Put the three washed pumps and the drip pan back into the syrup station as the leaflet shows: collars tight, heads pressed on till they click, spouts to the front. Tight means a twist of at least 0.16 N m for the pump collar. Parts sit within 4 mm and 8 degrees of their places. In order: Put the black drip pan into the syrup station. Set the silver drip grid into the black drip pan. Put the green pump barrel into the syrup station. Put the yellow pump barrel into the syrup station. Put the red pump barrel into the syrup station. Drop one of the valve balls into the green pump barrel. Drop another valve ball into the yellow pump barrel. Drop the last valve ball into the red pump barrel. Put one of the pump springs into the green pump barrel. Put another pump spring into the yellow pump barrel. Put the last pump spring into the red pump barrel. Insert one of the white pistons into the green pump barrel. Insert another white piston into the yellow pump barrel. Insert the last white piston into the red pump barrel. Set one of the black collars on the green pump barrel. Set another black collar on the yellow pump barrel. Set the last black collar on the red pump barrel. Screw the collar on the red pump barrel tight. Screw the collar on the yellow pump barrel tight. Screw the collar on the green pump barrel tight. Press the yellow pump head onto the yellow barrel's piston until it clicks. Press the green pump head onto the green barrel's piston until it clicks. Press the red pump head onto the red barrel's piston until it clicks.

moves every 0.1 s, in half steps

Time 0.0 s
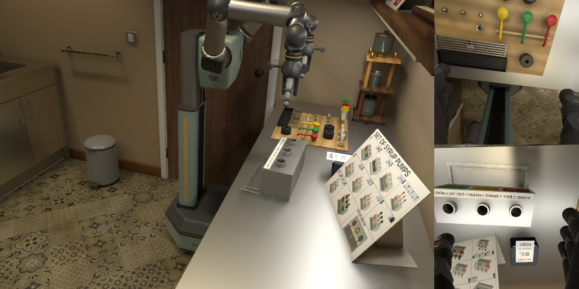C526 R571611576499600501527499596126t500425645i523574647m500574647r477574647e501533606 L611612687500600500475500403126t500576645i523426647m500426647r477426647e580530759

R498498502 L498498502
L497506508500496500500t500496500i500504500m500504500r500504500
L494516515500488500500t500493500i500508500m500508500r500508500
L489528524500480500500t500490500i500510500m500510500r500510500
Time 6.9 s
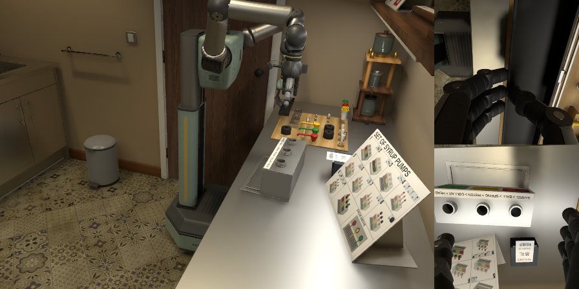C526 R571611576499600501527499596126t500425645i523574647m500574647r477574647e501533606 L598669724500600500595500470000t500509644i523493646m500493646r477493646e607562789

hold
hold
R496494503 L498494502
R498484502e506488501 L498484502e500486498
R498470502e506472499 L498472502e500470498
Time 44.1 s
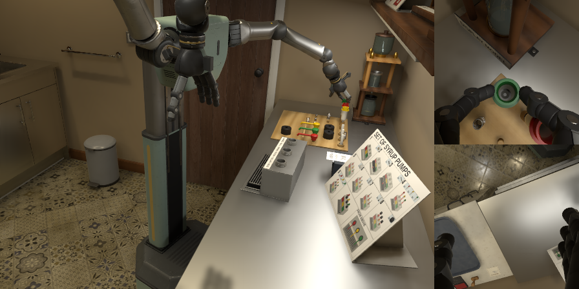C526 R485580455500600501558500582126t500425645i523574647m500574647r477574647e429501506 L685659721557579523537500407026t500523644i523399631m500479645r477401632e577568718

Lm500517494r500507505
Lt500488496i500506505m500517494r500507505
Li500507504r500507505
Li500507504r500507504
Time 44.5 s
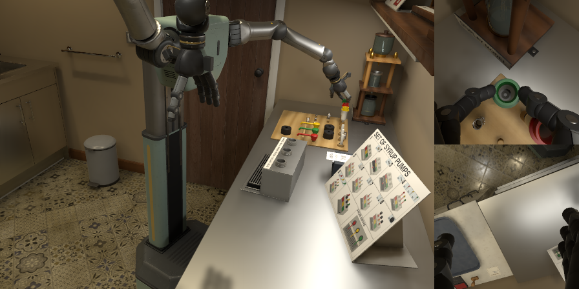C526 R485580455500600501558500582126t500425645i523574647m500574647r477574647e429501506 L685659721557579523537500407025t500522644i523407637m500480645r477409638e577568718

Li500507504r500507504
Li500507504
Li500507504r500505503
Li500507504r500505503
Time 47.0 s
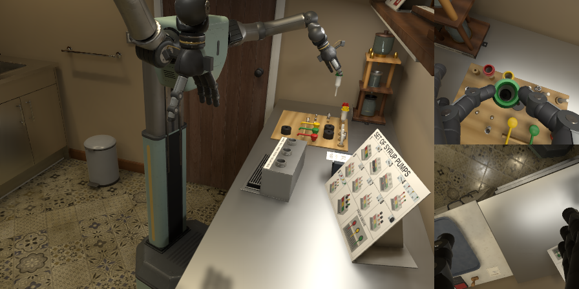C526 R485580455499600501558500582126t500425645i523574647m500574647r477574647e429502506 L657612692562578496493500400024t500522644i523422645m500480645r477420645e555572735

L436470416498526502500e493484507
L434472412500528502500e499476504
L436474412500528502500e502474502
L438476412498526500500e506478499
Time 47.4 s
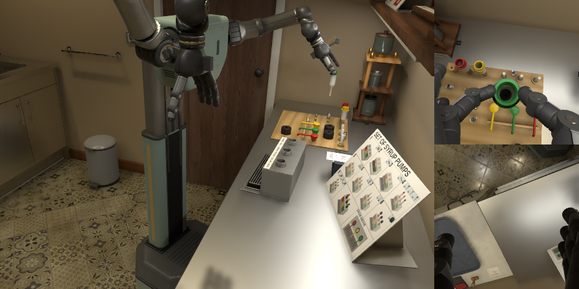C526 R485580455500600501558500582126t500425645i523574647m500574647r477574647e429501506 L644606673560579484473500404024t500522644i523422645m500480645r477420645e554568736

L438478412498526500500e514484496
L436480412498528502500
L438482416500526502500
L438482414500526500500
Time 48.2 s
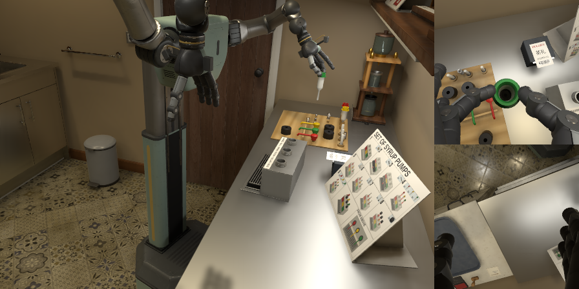C526 R485580455500600501558500582126t500425645i523574647m500574647r477574647e429501506 L617599634549579462439500421024t500522644i523422645m500480645r477420645e565563729

L438492412500528500500
L438494412500526500500
L438496414498526500500e548480449
L436498414498526500500e547478445
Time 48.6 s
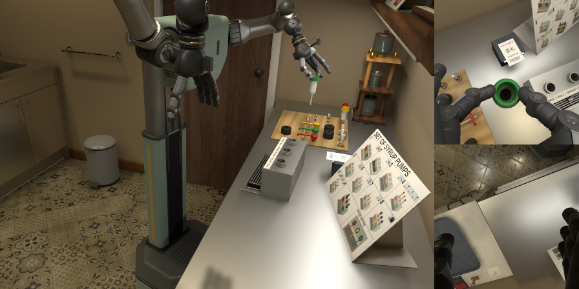C526 R485580455500600501558500582126t500425645i523574647m500574647r477574647e429501506 L604598614540579453424500435024t500522644i523422645m500480645r477420645e576559719

L436502414500526500500e550476439
L438506414500526500500e549478431
L438508412498528500500e545482427
L440514415498526502500
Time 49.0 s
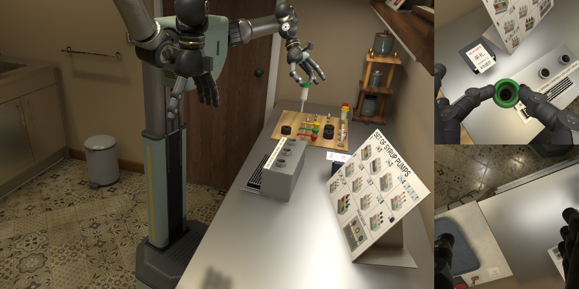C526 R484580455500600501558500582126t500425645i523574647m500574647r477574647e429502506 L590600594530579446413500452024t500522644i523422645m500480645r477420645e586554704

L440520417500526502500
L440524417500526500500
L440528417498526500500
L440530417498526500500
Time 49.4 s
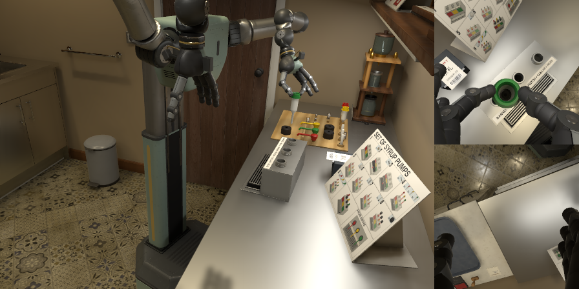C526 R484580455500600501558500582126t500425645i523574647m500574647r477574647e429501506 L577606575519579442405500469024t500522644i523422645m500480645r477420645e595554685

L443532419498526500500e520510410
L447534418498526500500
L453538422498524500500
L460542429500522500500
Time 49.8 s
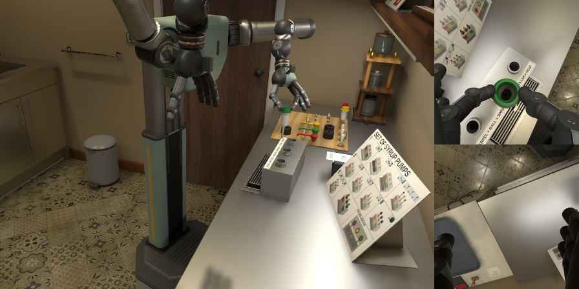C526 R484580454500600501558500582126t500425645i523574647m500574647r477574647e429501506 L566615556507579439401500488024t500522644i523422645m500480645r477420645e599557665

L472540445500520500500
L485536464498514500500
L495524480498508500500
hold
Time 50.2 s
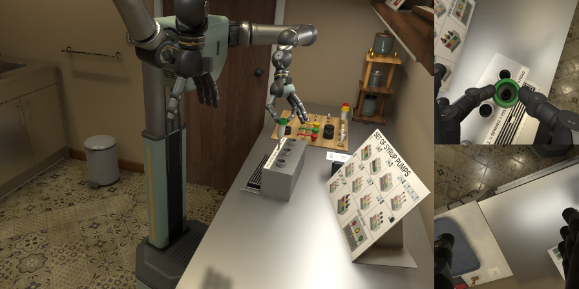C526 R484580454500600501558499582126t500425645i523574647m500574647r477574647e428501506 L564622548501579439400500497024t500522644i523422645m500480645r477420645e599563657

hold
hold
L498498502
hold
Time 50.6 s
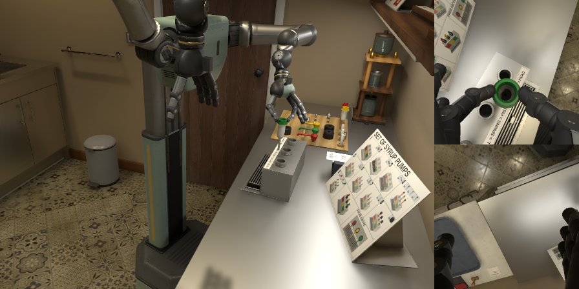C526 R484580455500600501558499582126t500425645i523574647m500574647r477574647e428501506 L564622549502579439400500497024t500522644i523422645m500480645r477420645e599563657

hold
L501500506
hold
hold
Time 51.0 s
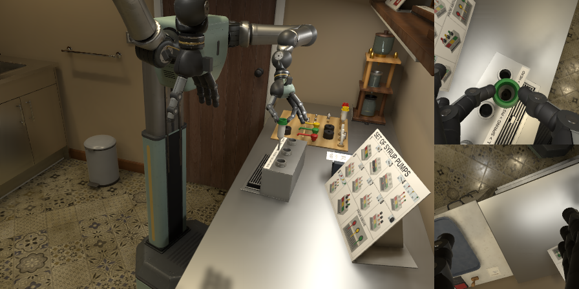C526 R484580454500600501558499582126t500425645i523574647m500574647r477574647e429501506 L564622549502579439400500497024t500522644i523422645m500480645r477420645e599564657

hold
hold
L499498494
L500498486
L499500474
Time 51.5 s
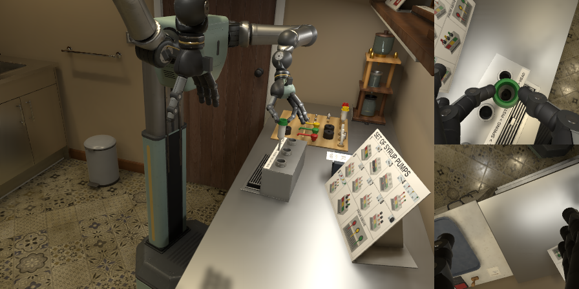C526 R484580455500600501558499582126t500425645i523574647m500574647r477574647e429501506 L564622547502579439400500497024t500522644i523422645m500480645r477420645e599564655

L499502464
L498502458
L499502460
L500502470
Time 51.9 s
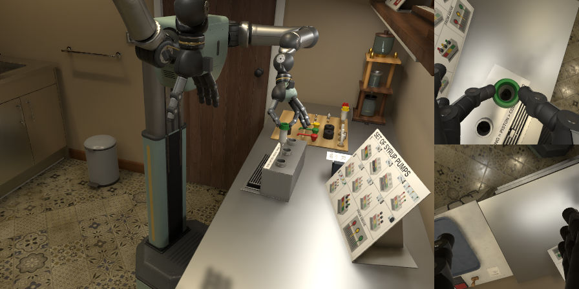C526 R484580454500600501558499582126t500425645i523574647m500574647r477574647e429501506 L564623538501579439400500497024t500522644i523422645m500480645r477420645e598564647

L499504480
L499510494
L498518502
L501528504
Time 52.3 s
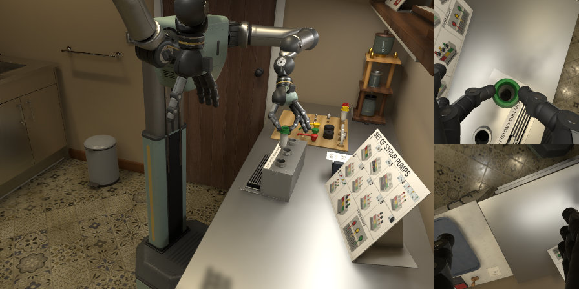C526 R484580454500600501558499582126t500425645i523574647m500574647r477574647e428501506 L564625535501579439400500497024t500522644i523422645m500480645r477420645e598566644

L501540504498500498500
L500552502
L498560502e501532504
L499564504
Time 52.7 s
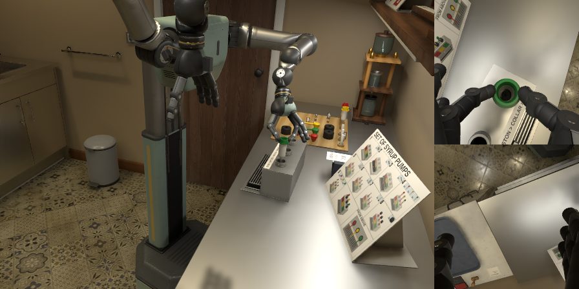C526 R484580454500600501558499582126t500425645i523574647m500574647r477574647e428501506 L564636535502579438400500497024t500522644i523422645m500480645r477420645e598572645

L499564504
L499558504
L498550502
L499538504
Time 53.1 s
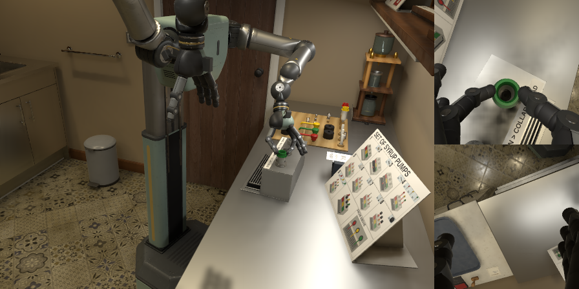C526 R484580454500600501558499582126t500425645i523574647m500574647r477574647e428501506 L564650535502579438400500497025t500522644i523422645m500480645r477420645e597580645

L499526504
L501512504
hold
hold
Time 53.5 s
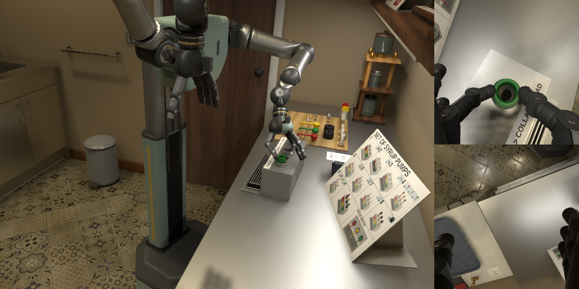C526 R484580454500600501558499582126t500425645i523574647m500574647r477574647e428501506 L564653535502579438400500497024t500522644i523422645m500480645r477420645e597582646

L498498502
Lt500491497m500513496
Lt500497499m500504499
L500496502t500501500m500499500
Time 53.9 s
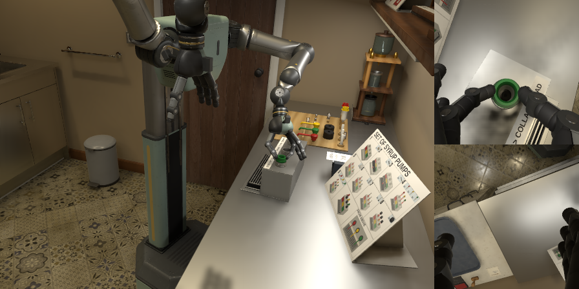C526 R484580454500600501558499582126t500425645i523574647m500574647r477574647e428501506 L564653535502579438400500497025t500522644i523422645m500479646r477420645e597582646

hold
L499494504t500501500
L499494504t500501500m500500499
Lt500503500m500498500
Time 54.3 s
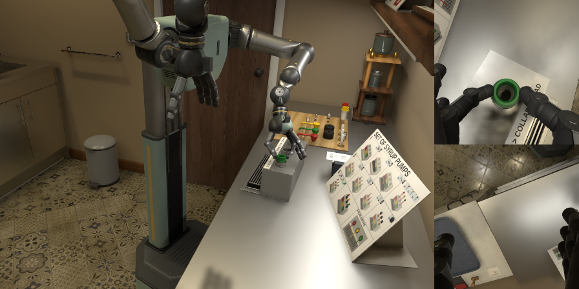C526 R484580454500600501558499582126t500425645i523574647m500574647r477574647e428501506 L564653535502579438400500497029t500524644i523422645m500478646r477420645e597582646

L500496502t500504500m500497500
hold
Li500488494m500497500r500489494
Li500484491m500498501r500484490
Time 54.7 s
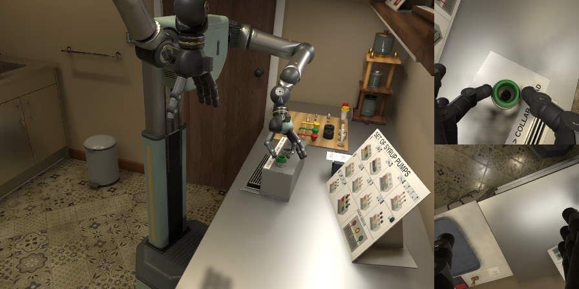C526 R484580454500600501558499582126t500425645i523574647m500574647r477574647e428501506 L564652535502579438400500497035t500527644i523420644m500475646r477417644e597582645

Lt500501501i500481488m500498501r500485490
Lr500492494
L499494504t500503500i500491493m500498500r500495496
L499476504t500503500i500495495m500497500r500496497
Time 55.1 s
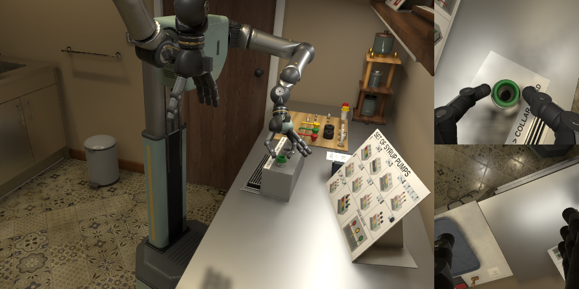C526 R484580454500600501558499582126t500425645i523574647m500574647r477574647e428501506 L564652535502579438400500497038t500529645i523401633m500473647r477404635e597582646

L501456506500498500500i500496497r500496497
L508446515500492500500r500496497
L518446530502486502500r500496496
L533456552502478502500r500496496
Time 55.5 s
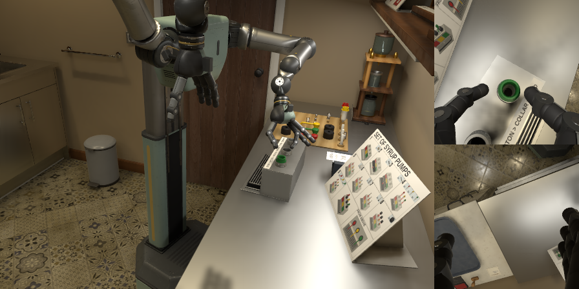C526 R484580454500600501558499582126t500425645i523574647m500574647r477574647e428501506 L566642538505579439400500491043t500531645i523397629m500470647r477401632e598575647

L548468572502474500500
L558482587502472500500
L563492590502472500500
L560500589504472501500
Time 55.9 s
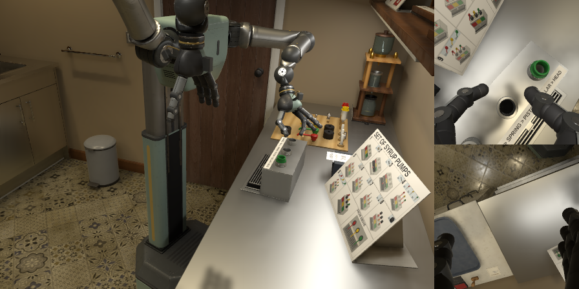C526 R484580455500600501558499582126t500425645i523574647m500574647r477574647e428501506 L578637555518580442404500471043t500531645i523397629m500470647r477398629e599572663

L560502589504472501500
L560500589502472500500
L560502589502470500500e486488577
L560502589502470502500
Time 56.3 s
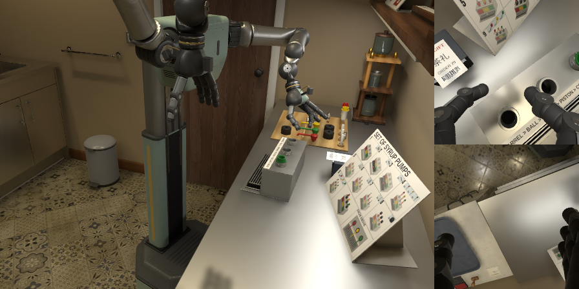C526 R484580455500600501558499582126t500425645i523574647m500574647r477574647e428501506 L592638575529581449413500451043t500531645i523397629m500470647r477397629e597570681

L563502590502470502500
L563502590502470502500
L560502589502472502500
L562502588502472502500
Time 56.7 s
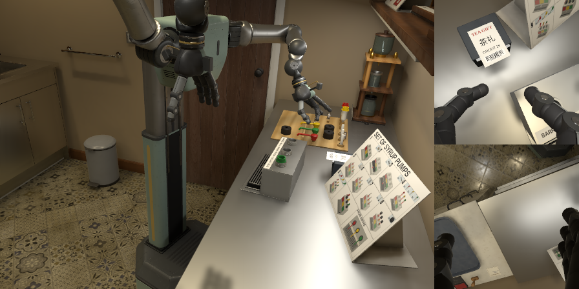C526 R484580455500600501558499582126t500425645i523574647m500574647r477574647e429501506 L606639595538582457426499433043t500531645i523397629m500470647r477397629e590569698

L562500586502472500500
L562500588502470500500
L562502588502470502500
L563502590502470502500
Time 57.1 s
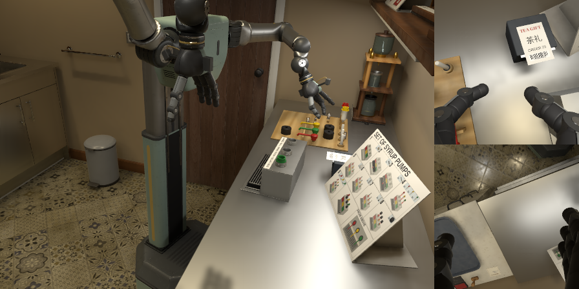C526 R484580455500600501558499582126t500425645i523574647m500574647r477574647e429501506 L620639614546583468443499418043t500531645i523397629m500470647r477397629e583568711

L560502589502472502500
L560502589502472502500
L562500586502470502500
L562500586502470502500
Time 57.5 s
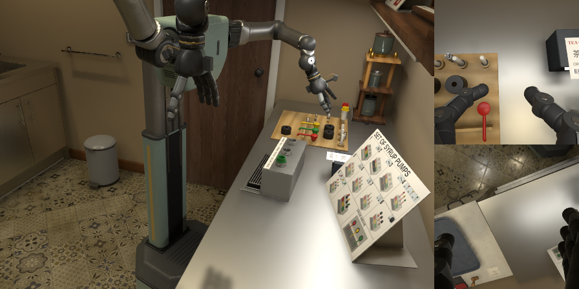C526 R484580455500600501558499582126t500425645i523574647m500574647r477574647e429501506 L634640634550584479462500407043t500531645i523397629m500470647r477397629e576568719

L562502588500470502500
L562502588500470500500
L560500587502472500500
L562500588502472502500
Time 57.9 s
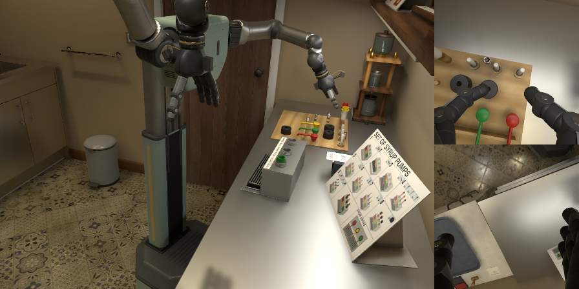C526 R485580455500600501558500582126t500425645i523574647m500574647r477574647e429501506 L648640653552585491483500401043t500531645i523397629m500470647r477397629e573567722

L562502588500470502500
L562502586500470502500
L562502586500470502500
L562508586500472502500
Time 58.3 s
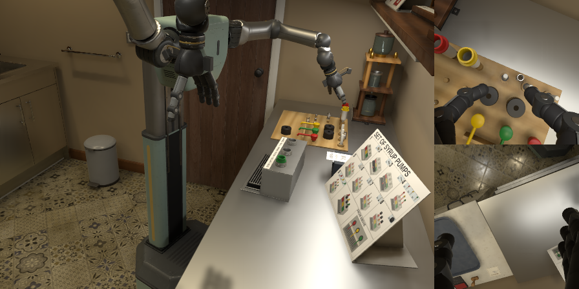C526 R485580455500600501558500582126t500425645i523574647m500574647r477574647e429501506 L662641673551586502506500400043t500531645i523397629m500470647r477397629e573567722

L562516583502472500500e522500481
L553528565502474500500e529502472
L542536545500478500500e528506470
L525538521500486500500
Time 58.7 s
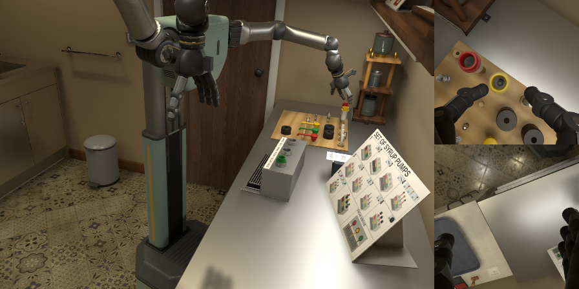C526 R485580455500600501558500582126t500425645i523574647m500574647r477574647e429502506 L674648688548587512524500403043t500531645i523397629m500470647r477397629e578568717

L511532505500490500500
L500518500
hold
hold
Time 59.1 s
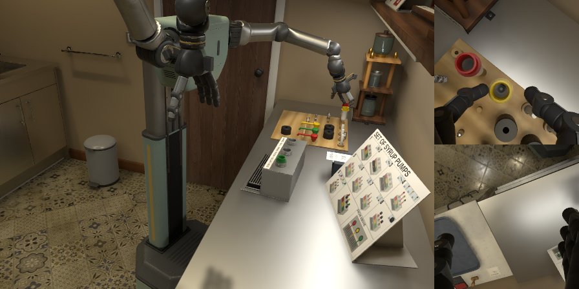C526 R485580455500600501558500582126t500425645i523574647m500574647r477574647e429501506 L676653689547587514529500404043t500531645i523397629m500470647r477397629e580569715

L496498499
hold
hold
L498498498
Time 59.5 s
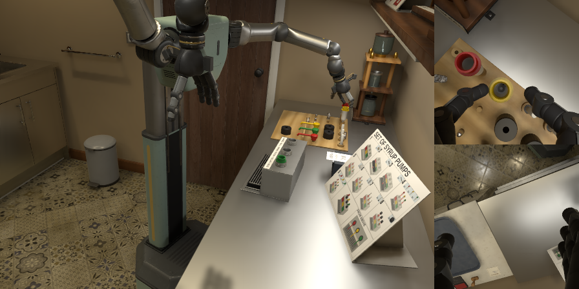C526 R485580455500600501558500582126t500425645i523574647m500574647r477574647e429502506 L675653688547587514529500404043t500531645i523397629m500470647r477397629e580569715

L497498496
hold
hold
hold
L497498504
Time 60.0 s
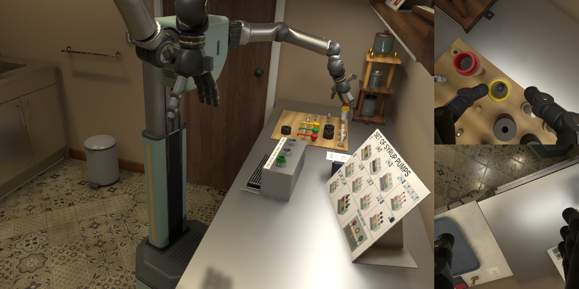C526 R485580455500600501558500582126t500425645i523574647m500574647r477574647e429501506 L675653688547587514529500404043t500531645i523397629m500470647r477397629e580569714

L495500511
L496504513
L495508511500500498500
L497512506
